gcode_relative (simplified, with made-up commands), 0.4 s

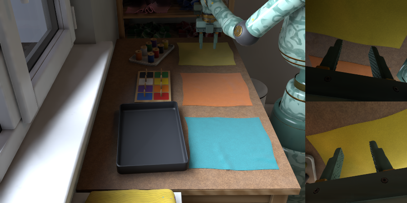R 536 -197 94, 1 0 -100, -92 -39 -1, 49. L 447 -6 88, -1 0 -100, -92 -39 0, 50. Base. Camera 4 1361 715, 40 -74 -54, -89 -46 -3

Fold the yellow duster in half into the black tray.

T1 G91 G1 X0.2 Y0.1 Z-15.5
T2 G91 G1 X1.5 Y-1.0 Z-15.8 A0.0 B0.0 C0.5 S49.6
